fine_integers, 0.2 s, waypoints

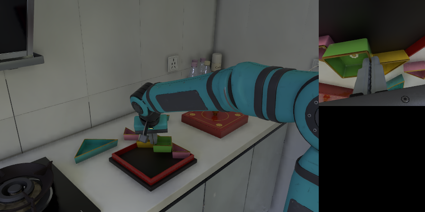R 634 58 76, 37 -24 -90, 40 91 -8, 2. Camera -181 382 587, 85 -36 -39, -39 -92 0
63398,5792,7610,5327,26510,-2305,201

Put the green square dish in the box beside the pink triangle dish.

63422,5767,6463,5282,26450,-2472,4
